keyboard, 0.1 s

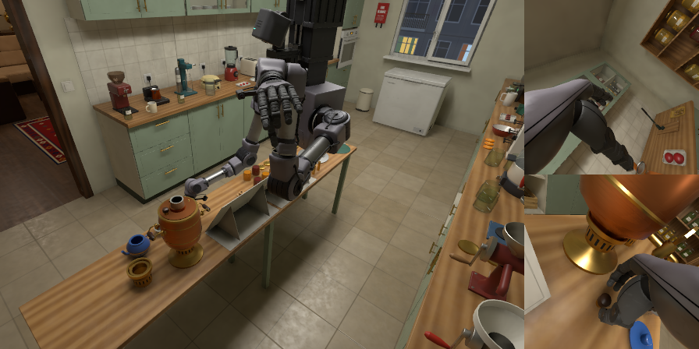R -360 1073 1091, 0 100 0, -41 0 -91, 42, tips 15 18 124, 23 75 125, 5 75 125, -11 40 66, -27 38 59. L 32 249 528, 17 69 -70, 11 70 71, 96, tips 15 12 123, 26 -105 124, 5 -106 125, -16 -106 122, -40 -102 103. Base. Camera 1117, 2 55 83, 100 -4 0

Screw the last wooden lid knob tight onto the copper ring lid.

R> f4
